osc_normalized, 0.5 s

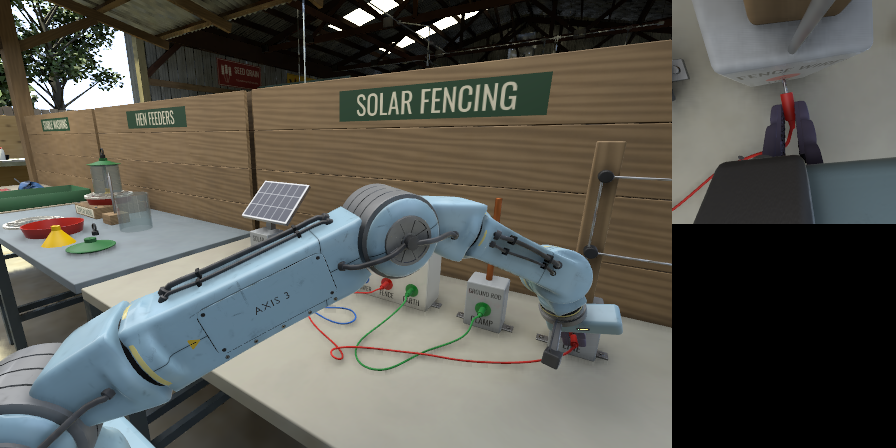R 723 -434 56, 52 -23 -82, 0 -96 27, 11. Base. Camera 12 -390 427, 79 55 -25, 57 -82 0

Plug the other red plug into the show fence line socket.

[0.080, -0.002, 0.003, 0.000, 0.000, 0.000, 1.00, 0.000, 0.000, 0.000]
